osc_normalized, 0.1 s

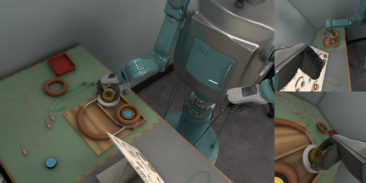R 456 -262 44, 0 0 -100, 32 -95 0, 56, tips 15 10 125, 21 81 125, 4 80 125. L 386 202 308, 0 0 -100, -57 82 0, 0, tips 21 -44 80, 18 -45 123, 6 -44 75. Base. Camera 1005 282 969, -53 -38 -75, -67 73 10

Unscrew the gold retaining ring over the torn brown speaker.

[0.000, 0.000, 0.000, 0.000, 0.000, 0.000, -0.02, 0.000, 0.026, -0.003, 0.001, -0.017, -0.003, 0.000, 0.008, -0.002, 0.000, 0.000, 0.000, 0.000, 0.000, 0.000, 1.00, 0.000, 0.000, 0.000, 0.000, 0.000, 0.000, 0.000, 0.000, 0.000, 0.000, 0.000, 0.000]
